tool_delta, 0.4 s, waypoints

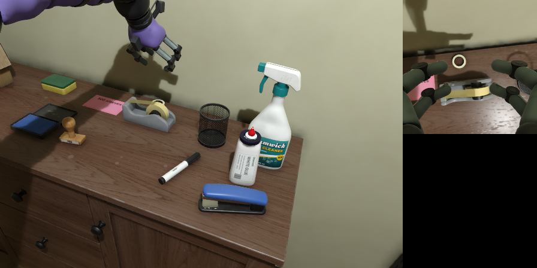R -94 339 760, 22 86 46, 90 0 -43, 53, tips 18 -35 135, 18 35 134, -18 35 135, -18 -34 135. Camera 518, 4 61 79, 100 -7 0

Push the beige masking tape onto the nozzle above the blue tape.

R504461582503503495500t500500499i500500500m500500500r500500501
